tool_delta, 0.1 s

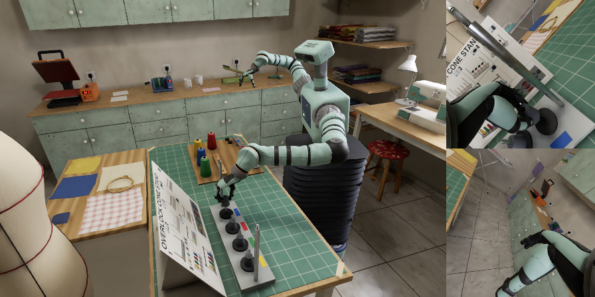R 140 466 1711, 0 100 0, -89 0 45, 81, tips 13 -10 103, 18 89 104, 3 90 105. L -17 641 770, 0 100 0, 96 0 29, 20, tips 12 -23 105, 21 -55 106, 5 -55 104. Base. Camera 1607, -2 48 88, 100 4 0

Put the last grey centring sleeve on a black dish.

R500500500 L500500525500500500485t501494499i499505499m500501500 B500500500
